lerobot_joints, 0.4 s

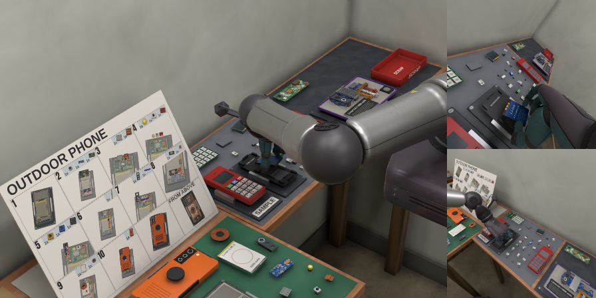R joints -74 88 -70 106 58 49 68, 470 56 42, 1 0 -100, 16 -99 0, 21, tips 17 22 107, 17 70 108, 6 45 62, -10 43 56, -22 42 51. Torso joints 764. Base. Camera -335 1189 1071, 52 -62 -58, -78 -63 -2
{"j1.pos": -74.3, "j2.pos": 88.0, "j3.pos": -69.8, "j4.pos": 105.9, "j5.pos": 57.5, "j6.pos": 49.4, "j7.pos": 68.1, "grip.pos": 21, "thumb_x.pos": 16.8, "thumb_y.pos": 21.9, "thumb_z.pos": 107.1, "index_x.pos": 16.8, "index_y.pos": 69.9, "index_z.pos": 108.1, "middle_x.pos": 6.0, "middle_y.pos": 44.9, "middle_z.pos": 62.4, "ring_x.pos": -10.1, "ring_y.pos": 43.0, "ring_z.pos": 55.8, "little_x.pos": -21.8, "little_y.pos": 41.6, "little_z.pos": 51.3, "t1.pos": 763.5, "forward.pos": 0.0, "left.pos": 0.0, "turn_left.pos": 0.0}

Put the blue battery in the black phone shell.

{"j1.pos": -75.0, "j2.pos": 90.4, "j3.pos": -68.8, "j4.pos": 104.5, "j5.pos": 57.3, "j6.pos": 54.9, "j7.pos": 76.9, "grip.pos": 6, "thumb_x.pos": 17.1, "thumb_y.pos": 28.2, "thumb_z.pos": 104.8, "index_x.pos": 17.9, "index_y.pos": 62.4, "index_z.pos": 105.3, "middle_x.pos": 6.0, "middle_y.pos": 44.9, "middle_z.pos": 62.3, "ring_x.pos": -10.4, "ring_y.pos": 42.5, "ring_z.pos": 55.9, "little_x.pos": -21.4, "little_y.pos": 41.6, "little_z.pos": 51.4, "t1.pos": 763.9, "forward.pos": -0.2, "left.pos": -0.1, "turn_left.pos": 0.0}
